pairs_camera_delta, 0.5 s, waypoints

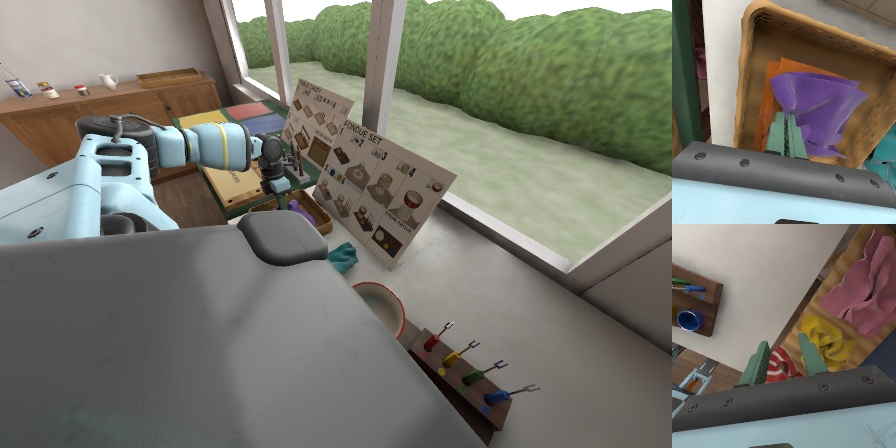R 439 270 144, 8 65 75, 99 6 -16, 40. L -179 -52 760, 8 78 62, 58 47 -67, 3. Base. Head 54 46. Camera 550, 0 -70 -72

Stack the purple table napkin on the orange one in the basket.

R: position x=+0 y=+0 z=+0 | L: position x=+0 y=+2 z=+1 rotation rx=+0.5 ry=-0.3 rz=+0.3 grip=+10 | base forward=+0 left=+0 turn_left=+0.0
